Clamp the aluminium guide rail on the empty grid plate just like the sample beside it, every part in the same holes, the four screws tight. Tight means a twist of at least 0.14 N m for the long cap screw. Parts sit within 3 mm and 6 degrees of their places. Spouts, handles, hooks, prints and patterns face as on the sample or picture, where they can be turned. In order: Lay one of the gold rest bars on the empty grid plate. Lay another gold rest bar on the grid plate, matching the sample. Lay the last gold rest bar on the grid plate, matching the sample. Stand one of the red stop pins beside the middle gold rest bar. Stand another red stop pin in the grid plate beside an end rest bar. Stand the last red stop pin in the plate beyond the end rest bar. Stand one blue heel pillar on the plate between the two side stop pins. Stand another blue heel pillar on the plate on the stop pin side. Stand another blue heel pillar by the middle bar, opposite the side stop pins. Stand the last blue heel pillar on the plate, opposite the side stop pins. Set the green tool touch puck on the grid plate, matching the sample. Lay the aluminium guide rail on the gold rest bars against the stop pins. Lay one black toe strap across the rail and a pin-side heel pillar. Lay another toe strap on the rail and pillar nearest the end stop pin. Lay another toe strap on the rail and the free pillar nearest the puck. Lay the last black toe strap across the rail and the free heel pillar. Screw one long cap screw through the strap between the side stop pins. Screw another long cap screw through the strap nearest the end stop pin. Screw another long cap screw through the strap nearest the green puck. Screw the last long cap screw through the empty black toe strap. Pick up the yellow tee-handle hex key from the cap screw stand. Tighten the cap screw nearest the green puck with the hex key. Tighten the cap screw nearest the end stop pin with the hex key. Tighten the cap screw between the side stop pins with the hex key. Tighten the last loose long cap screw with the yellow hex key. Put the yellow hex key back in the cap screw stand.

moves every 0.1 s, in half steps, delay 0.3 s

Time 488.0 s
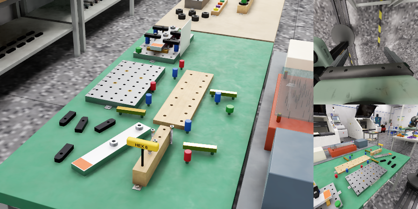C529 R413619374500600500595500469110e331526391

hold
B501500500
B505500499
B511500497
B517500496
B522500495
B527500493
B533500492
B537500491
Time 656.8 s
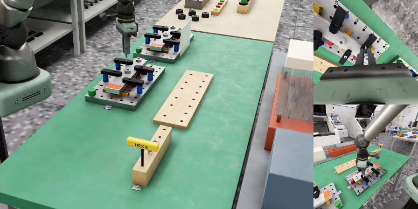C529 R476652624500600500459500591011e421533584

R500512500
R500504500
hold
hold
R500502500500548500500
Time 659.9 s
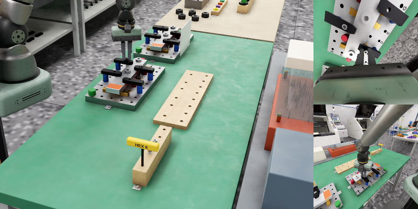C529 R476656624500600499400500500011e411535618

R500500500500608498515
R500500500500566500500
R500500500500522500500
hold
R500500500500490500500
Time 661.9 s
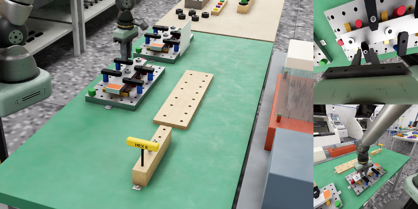C529 R476656624501600500472500404026e414533608

R500500500500392500500
R500500500500392500500
R500500500500390500500
R500500500500390500500
R500500500500390500500
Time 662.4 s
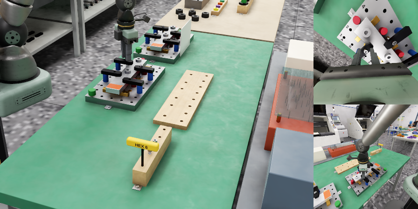C529 R476656624500600500570500429026e417533602

R500500500500390500500e512500471
R500500500500392500500
R500500498500392500500
R500500500500390500500
R500500500500390500500
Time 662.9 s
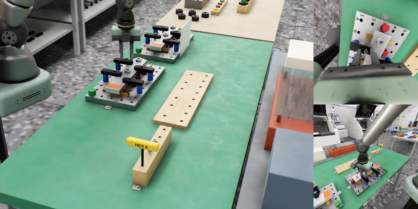C529 R476656624500600500596500526026e420533595

R500500500500398500474
R500500500500438500500
R500500500500480500500
hold
R500500500500500500500
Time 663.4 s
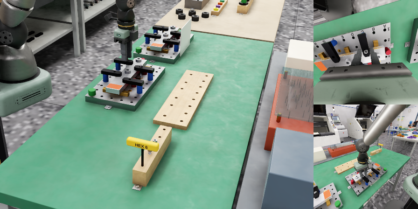C529 R476656624500600500532500595012e422533590

hold
hold
R500502500500548500500
R500502500500594500500
R500502500500608500500
R500502498500610500500
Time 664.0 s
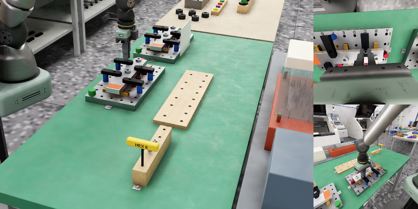C529 R476656624500600500542500591010e422533590

R500502498500610500500
R500502498500610500500
R500502498500610500500
R498502498500610500500
R498502498500610500500
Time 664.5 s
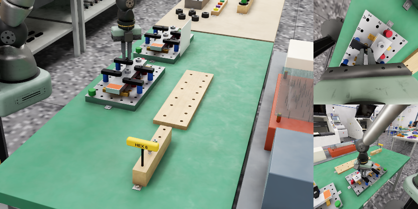C529 R476656624500600500600500509010e419533597

R498502498500610500500
R498502498500610500500
R498502500500612500500
R498502500500612500500
R498502500500610500500
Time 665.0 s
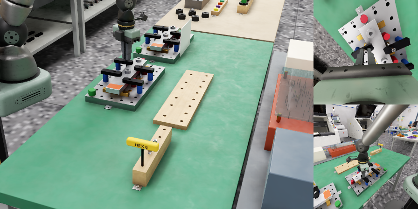C529 R476656624500600500557500418010e417532603

R498502500500610500500
R498502500500610500500
R498502500500608500500
R498502500500608500500
R498502500500610500500
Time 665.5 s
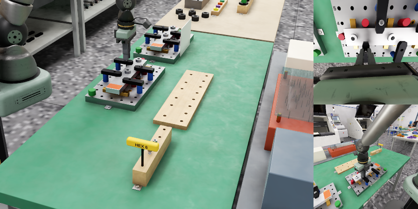C529 R476656624500600500456500410010e414533609

R498502500500610500500
R498502500500610500500
R498502500500610500500
R500502500500610500500e493506523
R500502500500610500500
